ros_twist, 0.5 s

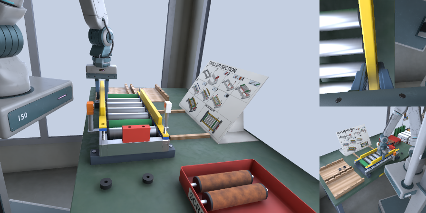R 310 181 117, 0 1 -100, -93 -38 0, 20. Base. Camera 601 -544 367, -7 94 -34, 99 11 9

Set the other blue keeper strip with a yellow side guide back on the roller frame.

twist: {linear: {x: 0.001, y: -0.001, z: -0.020}, angular: {x: 0.00, y: 0.00, z: 0.00}}
gripper: {position: 0.000}
cmd_vel: {linear: {x: 0.000, y: 0.000}, angular: {z: 0.000}}
